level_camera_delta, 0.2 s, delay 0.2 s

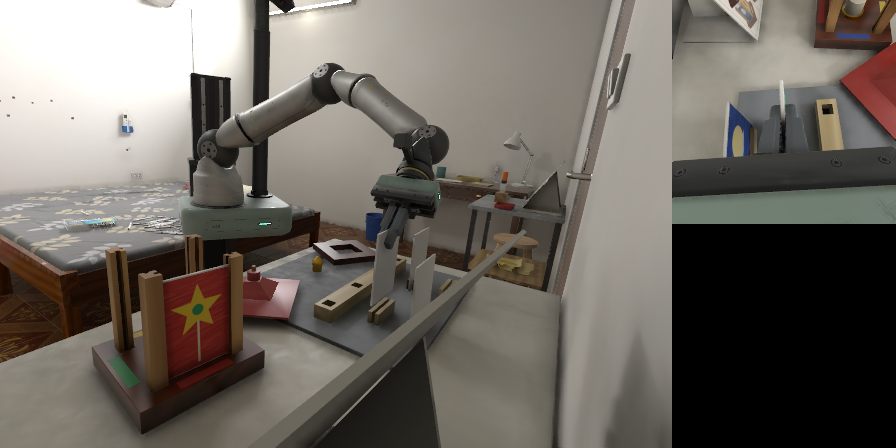R 95 164 562, -38 70 -61, -85 0 53, 3. Base. Camera 320, 2 25 97, 100 -7 0

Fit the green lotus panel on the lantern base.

R456455470491477505497 B500500500
